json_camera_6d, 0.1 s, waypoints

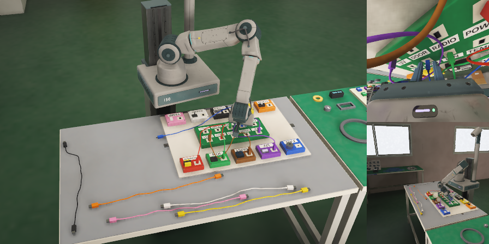R 283 9 1910, 18 25 95, -96 -17 22, 25. Base. Camera 1241, 0 -79 -62
{"arm": {"position": [0.283, 0.009, 1.910], "rotation": [-0.220, 0.953, -0.210, -0.960, -0.172, 0.222], "gripper": 0.025}, "base": [0.000, 0.000, 0.000]}

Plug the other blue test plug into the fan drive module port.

{"arm": {"position": [0.275, 0.003, 1.883], "rotation": [-0.219, 0.951, -0.219, -0.959, -0.169, 0.227], "gripper": 0.025}, "base": [0.000, 0.000, 0.001]}
